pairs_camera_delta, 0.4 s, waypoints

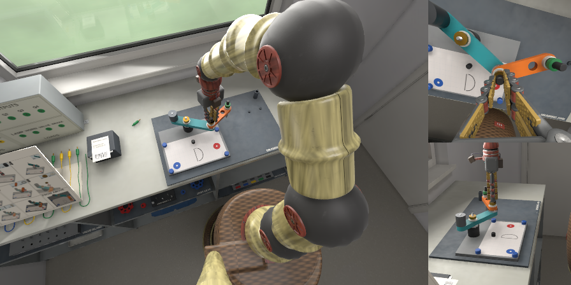R -13 -109 851, 0 44 90, 82 -50 25, 16. Camera 875, 0 -44 -90

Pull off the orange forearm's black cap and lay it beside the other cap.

position x=-2 y=-4 z=-21 rotation rx=+0.1 ry=+0.1 rz=-0.1 grip=-7
